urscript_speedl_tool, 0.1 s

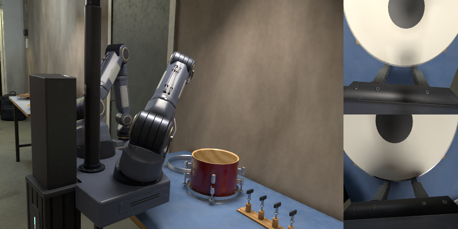R -76 542 1244, -2 100 2, 81 0 59, 52. L -212 541 1431, 2 100 -3, -81 0 -58, 52. Base. Camera 575, 1 19 98, 100 -6 0

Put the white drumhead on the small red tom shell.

speedl(in_tool([-0.064, 0.049, -0.165, 0.00, 0.00, 0.00]), a=5) # right
rq_move(135) # right
speedl(in_tool([0.082, -0.046, -0.158, 0.00, 0.00, 0.00]), a=5) # left
rq_move(133) # left
set_base([0.000, 0.000, 0.00])
